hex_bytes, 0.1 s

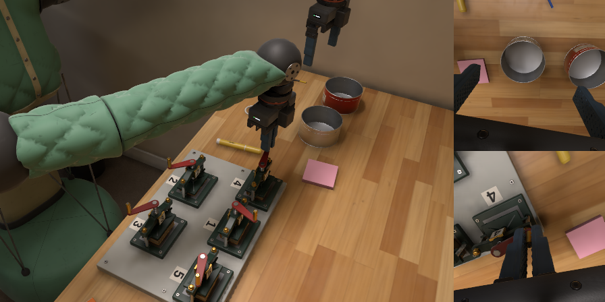R 104 618 678, 0 100 0, 62 0 78, 7. L 237 500 887, 0 100 0, 62 0 79, 110. Camera 744, 1 69 73, 100 -2 0

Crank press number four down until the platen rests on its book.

75F7E0803800800800FF67FE7FA7FE800800800000
